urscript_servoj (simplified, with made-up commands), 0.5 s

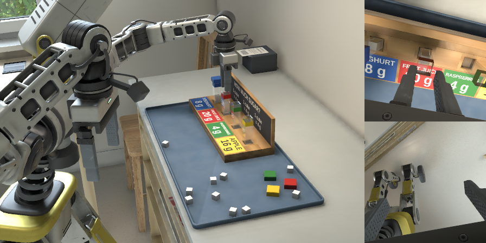R joints 157 69 -111 119 133 -115 56, 260 -292 1178, 0 0 -100, 0 -100 0, 110. L joints 85 80 -75 87 89 -100 29, 405 497 983, 0 0 -100, 38 -92 0, 26. Torso joints 388. Base. Camera 548 -1032 1624, -17 88 -45, 99 16 -6
right: servoj([2.7452, 1.2087, -1.9316, 2.0813, 2.3146, -2.0099, 0.9687])
right: rq_move(0)
left: servoj([1.4820, 1.3985, -1.3010, 1.5264, 1.5467, -1.7493, 0.5144])
left: rq_move(194)
set_torso([0.388])
set_base([0.000, 0.000, 0.0000])

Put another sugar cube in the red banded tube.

right: servoj([2.7440, 1.2104, -1.9325, 2.0833, 2.3129, -2.0088, 0.9687])
left: servoj([1.5066, 1.3159, -1.2994, 1.7289, 1.5892, -1.7799, 0.8940])
left: rq_move(181)
set_base([0.000, 0.000, -0.0001])
